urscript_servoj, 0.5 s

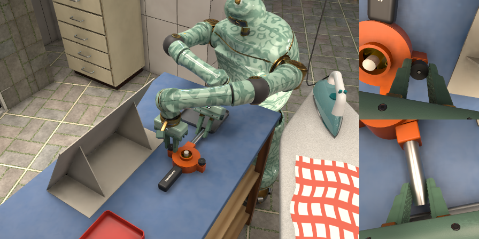R joints 124 -11 -95 85 -139 92 -125, 563 176 840, 53 19 -83, 33 -94 0, 24. L joints 131 16 -112 49 -101 109 -167, 714 186 867, 0 1 -100, 31 -95 -1, 24. Torso joints 104. Base. Camera 1200 868 1722, -46 -60 -66, -79 61 0
servoj([2.1704, -0.2005, -1.6625, 1.4824, -2.4251, 1.5987, -2.1829]) # right
rq_move(200) # right
servoj([2.2852, 0.2831, -1.9570, 0.8620, -1.7669, 1.9052, -2.9225]) # left
rq_move(199) # left
set_torso([0.104])
set_base([0.000, 0.000, 0.0000])

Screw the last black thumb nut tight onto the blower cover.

servoj([2.1704, -0.2014, -1.6621, 1.4785, -2.4237, 1.5982, -2.1859]) # right
rq_move(145) # right
servoj([2.2860, 0.2908, -1.9564, 0.8748, -1.7652, 1.8963, -2.9703]) # left
rq_move(171) # left
